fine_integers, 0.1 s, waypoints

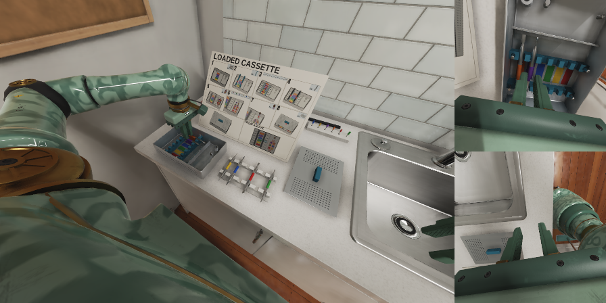R 364 -230 169, 0 0 -100, -99 -17 0, 30. L 403 411 54, -1 1 -100, -100 1 1, 12. Base. Head 34 50. Camera 128 43 465, 53 36 -77, 55 -83 0
36351,-23019,16911,-23994,20279,-77,2985,40318,41144,5362,22061,-22358,-140,1242,0,0,0,5868,8739

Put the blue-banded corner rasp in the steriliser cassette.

36435,-23013,16991,-24103,20164,-15,2985,40314,37538,8362,18207,-25621,-104,1242,-57,42,2,5868,8739
